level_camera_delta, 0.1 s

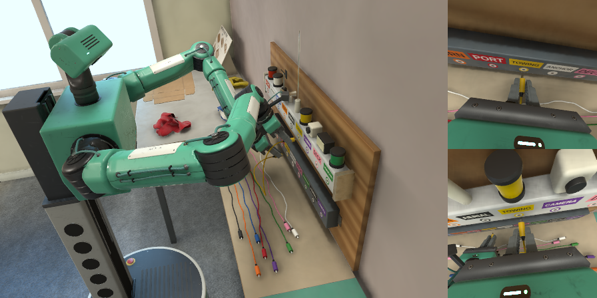R 147 639 974, 57 82 11, 18 0 -98, 13. L 135 808 1128, 66 75 8, 11 0 -99, 13. Base. Camera 913, -6 56 83, 99 10 0

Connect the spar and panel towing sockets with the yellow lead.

R500498501500500500487 L502499499500500500494 B500500500
